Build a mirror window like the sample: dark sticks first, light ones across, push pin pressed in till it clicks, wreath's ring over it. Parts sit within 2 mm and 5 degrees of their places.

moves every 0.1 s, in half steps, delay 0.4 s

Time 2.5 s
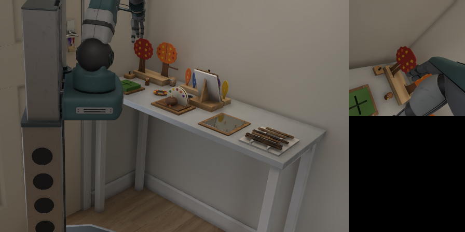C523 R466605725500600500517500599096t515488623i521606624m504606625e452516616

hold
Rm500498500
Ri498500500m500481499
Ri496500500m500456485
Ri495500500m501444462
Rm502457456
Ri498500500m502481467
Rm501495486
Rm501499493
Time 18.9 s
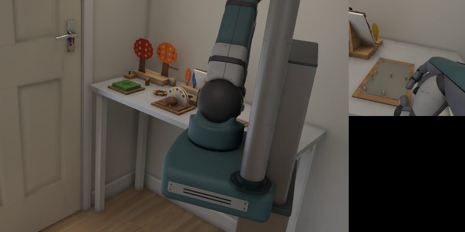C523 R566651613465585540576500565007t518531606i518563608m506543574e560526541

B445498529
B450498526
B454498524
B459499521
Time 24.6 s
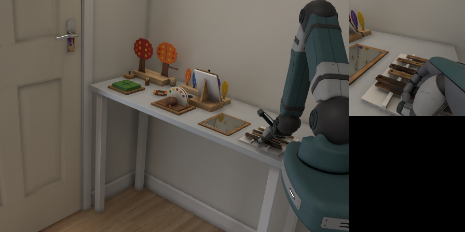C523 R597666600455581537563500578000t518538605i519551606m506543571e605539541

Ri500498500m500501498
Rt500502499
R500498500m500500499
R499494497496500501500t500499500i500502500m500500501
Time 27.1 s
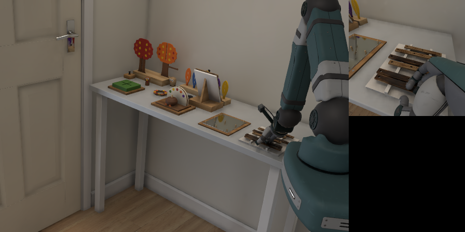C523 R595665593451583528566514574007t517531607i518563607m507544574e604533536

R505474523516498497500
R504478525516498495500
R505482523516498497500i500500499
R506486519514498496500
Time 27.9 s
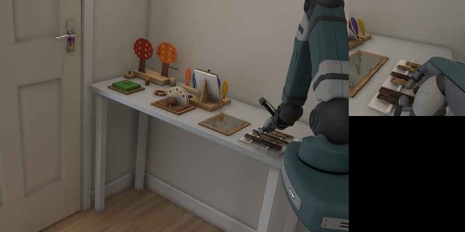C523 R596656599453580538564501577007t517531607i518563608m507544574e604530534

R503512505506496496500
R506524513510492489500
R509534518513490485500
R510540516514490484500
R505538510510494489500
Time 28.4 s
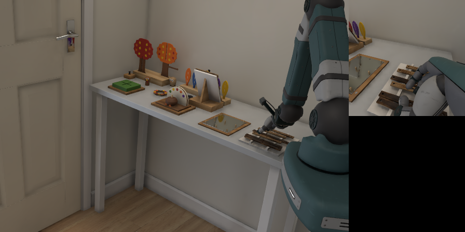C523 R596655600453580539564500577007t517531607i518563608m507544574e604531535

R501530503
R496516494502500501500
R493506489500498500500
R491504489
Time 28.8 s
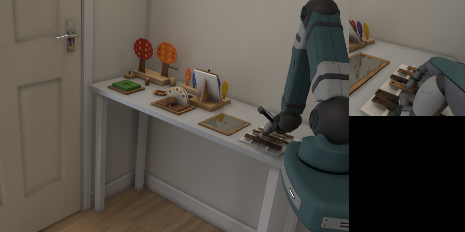C523 R598663603459581543558486581007t517531607i518563608m507544574e605540542

R491500489t499497501
R496496492497500501500
R501494498493502502500t498496502
R503494503490504505500
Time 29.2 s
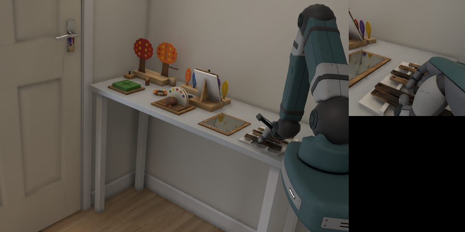C523 R597665602459580543557485581005t519533605i518563608m507544574e605542543

R503496505490504505500t500500501
R503498505490504505500t501501499
R505500504490504505500t501501499
R505506504490506505500
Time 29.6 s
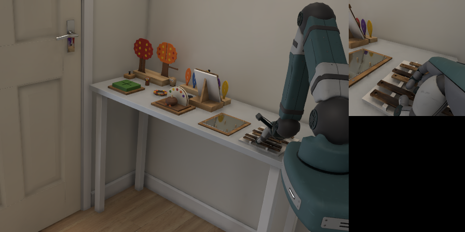C523 R597665601459581541557488581008t517530607i518563608m507544574e604540541

R503512503491504503500
R501512503
R502506501
hold
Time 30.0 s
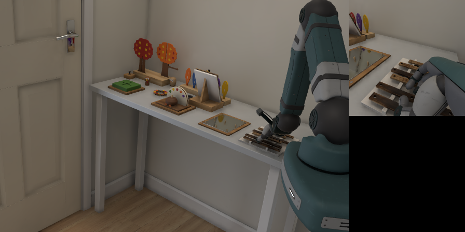C523 R597665602456582536561497579008t518531606i518563608m507544574e605538540

Rt499504500i500495500
hold
hold
Rt500503500i501495500
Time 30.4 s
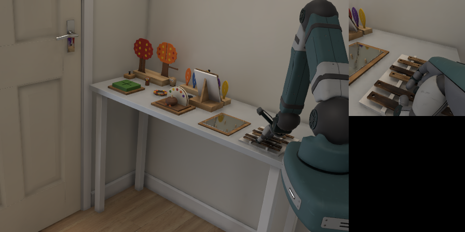C523 R598666602456583534561500579007t519531606i518563608m507544574e605539541

Rt499498500i500499499
Rt500500499i501497498m500500498
Rt500501499m500500497
Rt500503499i501497499m500500497
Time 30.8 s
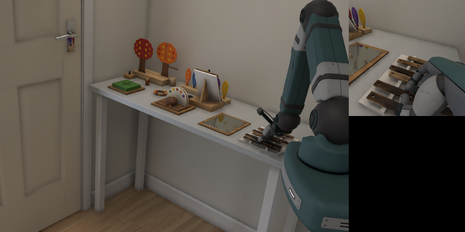C523 R598666602456583534561500579002t518534606i518559608m507544574e605538540

R500498500i500497499m500500497
Ri500496499m500500497
Rm500500497
Rt499501499i500498499m500500497
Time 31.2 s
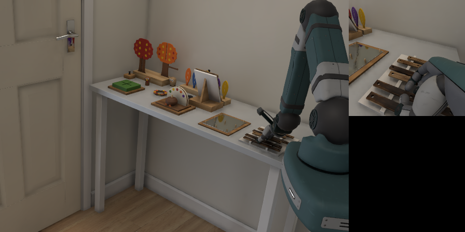C523 R598666602456583534561500579002t518533606i519558607m507544572e605539541

Rt500502499
R500496500
R500478500m500500501
R504460499499502502500
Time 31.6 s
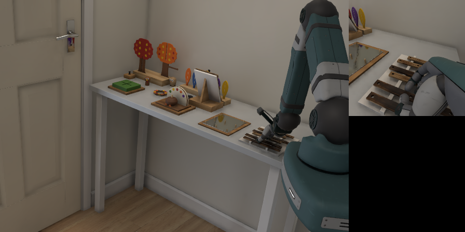C523 R598666602456583534561500579002t518534606i518558608m507544568e605538540

R530456497497510503500
R560464497494518506500
R585482499491524508500
R595500500489526507500
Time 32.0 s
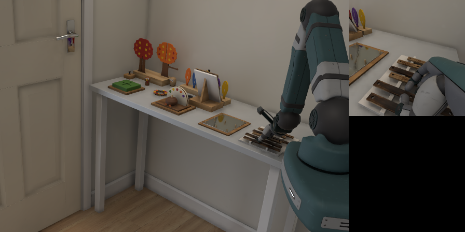C523 R598663602456583534561500579002t518534606i518559608m507544567e605535538

R584508500492524506500
R564508498494518504500
R537504497
hold
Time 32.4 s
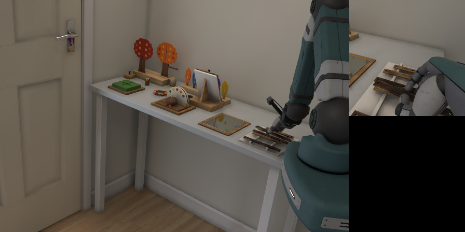C523 R611657602457583536571506570002t518534606i518559608m507544568e612530533

R504500501500502500500
R502500501
hold
hold
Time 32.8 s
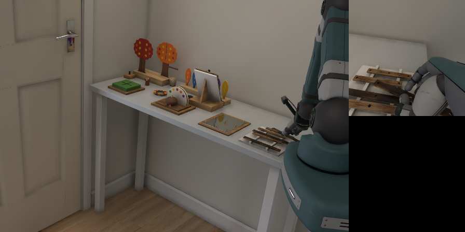C523 R621659602459583538578511562002t518534606i518559608m507544568e616531533

hold
B501500499
B505500496
B510500492
B516500487
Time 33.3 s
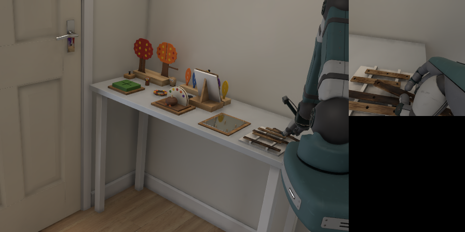C523 R622659602459583538578511561002t518534606i518559608m507544568e616531533

B521500483
B526499479
R500500500 B531499475
B536499471
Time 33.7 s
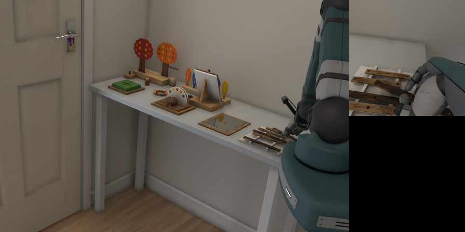C523 R621659602460583539579511560002t518534606i518559608m507544568e614531533

B541499469
B545498464
B550498460
B554498457
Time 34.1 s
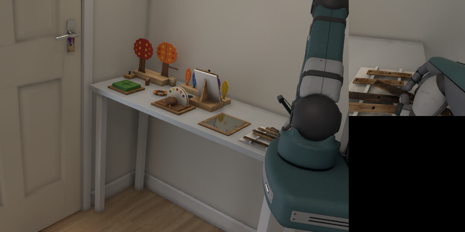C523 R618659603462583542583511554002t518534606i518559608m507544568e606531535

R500500500 B558498455
B562497451
B565497448
B568497446
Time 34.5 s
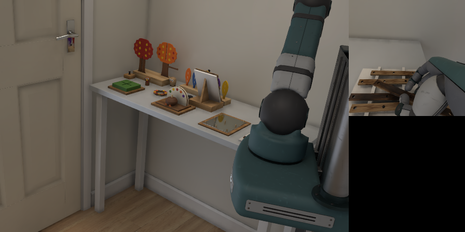C523 R613659604467583546589511544002t518534606i518559608m507544568e594531538

B570496445
B573496442
R500500500 B574496442
B576496442
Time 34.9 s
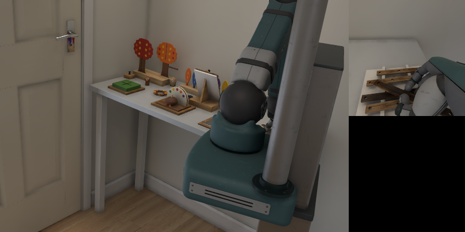C523 R606659607474583550595511531002t518534606i518559608m507544568e578531545

B578495438
B578495438
B578495439
B579495440
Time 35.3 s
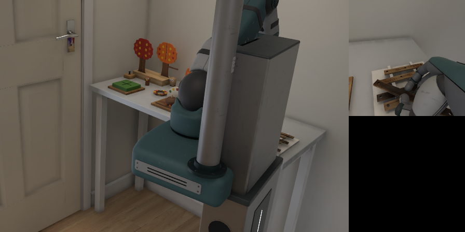C523 R600659612483583554598511514002t518534606i518559608m507544568e561531555

B578495440
B579495439
B577495441
B576496441
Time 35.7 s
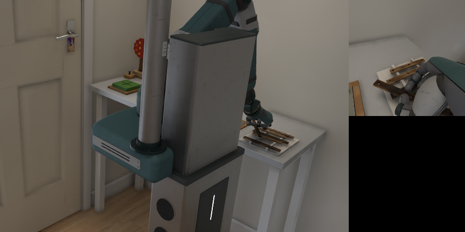C523 R593659618493583556599511496002t518534606i518559608m507544568e545531569

B573496443
B571496444
B569496445
B567496449
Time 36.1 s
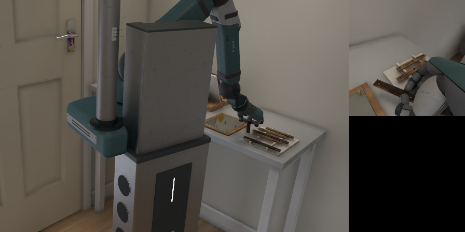C523 R588659625503583556597511479002t518534606i518559608m507544568e532531586

B563496451
B559497455
B555497459
B551498462
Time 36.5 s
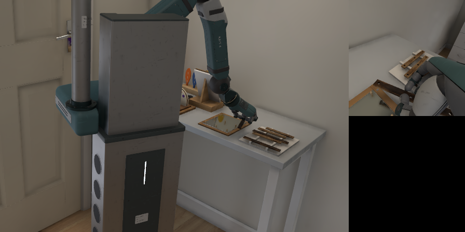C523 R584659633513583554592511462002t518534606i518559608m507544568e523531602

R500500500 B547498465
B543498469
B538498472
B533499477
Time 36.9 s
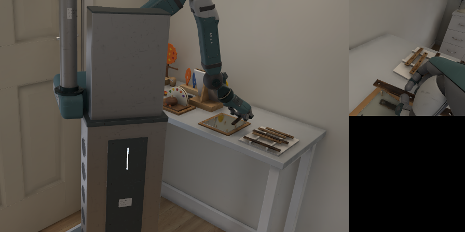C523 R583659638519583553587511452002t518534606i518559608m507544568e518531616

B528499482
R499500502 B523499486
B517499489
B512499493
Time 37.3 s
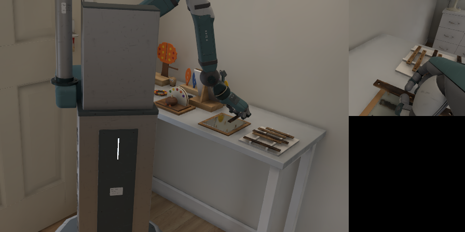C523 R582659642524583551582511444002t518534606i518559608m507544568e515531627

B507500496
hold
hold
hold
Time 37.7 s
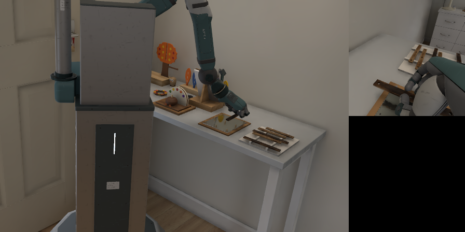C523 R582659646526583550580511441002t518534606i518559608m507544568e514531632

hold
hold
hold
hold
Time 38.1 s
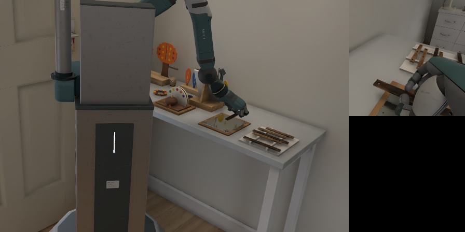C523 R582659646526583550580511441002t518534606i518559608m507544568e514531633

hold
R499498485499502497500
R500498468497504497500
R499498460495504496500
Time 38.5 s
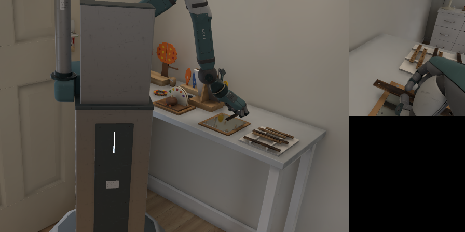C523 R582659646526583550580511441002t518534606i518559608m507544568e514531633

R497498463495504496500
R497498476
R499500491
hold
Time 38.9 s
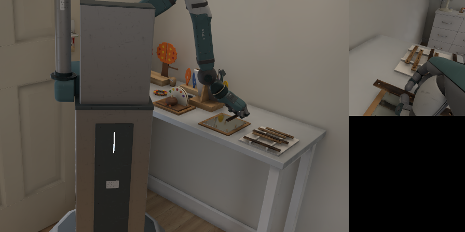C523 R582659640529583547579508439002t518534606i518559608m507544568e514531630

hold
R500518500
R500536500499500502500
R499540502
R501530503
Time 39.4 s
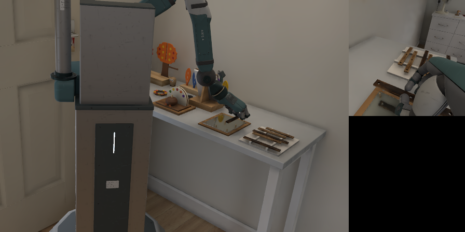C523 R581658638530583547578507438002t518534606i518559608m507544568e514531629

R500524500
R500522500
R500514500
hold
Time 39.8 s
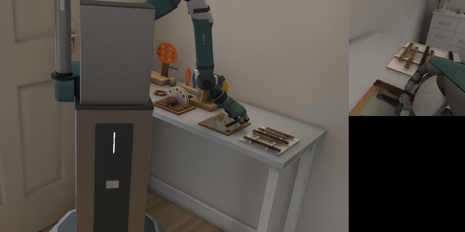C523 R581665638529584547578507438002t518534606i518559608m507544568e518536629

hold
Rt500501499
Rt500501500i500499500
Rt500499500i500501500
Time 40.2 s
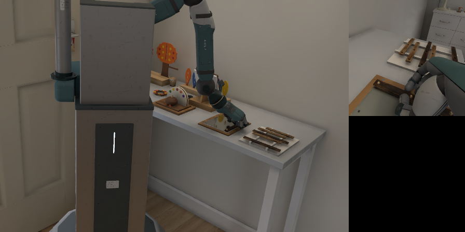C523 R581668638529584547578507438002t518534606i518559608m507544568e520539629

Rt500496500i500503500
Rt500495500i500505500
Rt500497500m500500503
Ri499503500m500500504
Rm500500505
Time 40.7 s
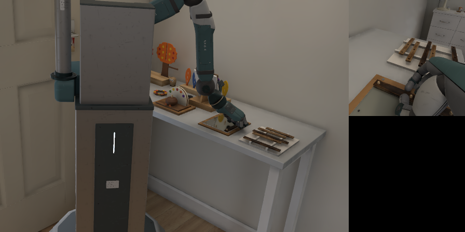C523 R581668638529584547578507438004t518532606i518559608m507544568e520539629

hold
hold
hold
hold
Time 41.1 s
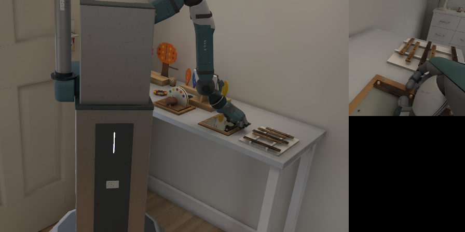C523 R581668638529584547578507438009t518529606i518564608m507544571e520539629

R500496500i500499499m499500501
R500482500t500503499i501496498m499500500
R499464502498498499500t499501500i500499500m500500501
R496448513495492496500t500505498i501496498m500500499
R492440525493488496500t500500501i500501501m500500501
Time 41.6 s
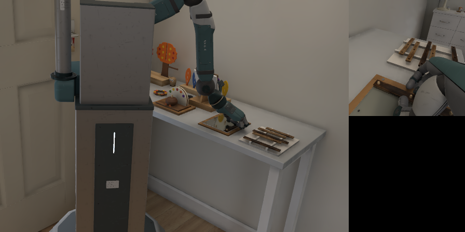C523 R581668638529584547578507438009t518529606i518564608m506544574e520538629

R490448530494486494500
R491462528494488494500m500500501
R496480520497492497500
hold
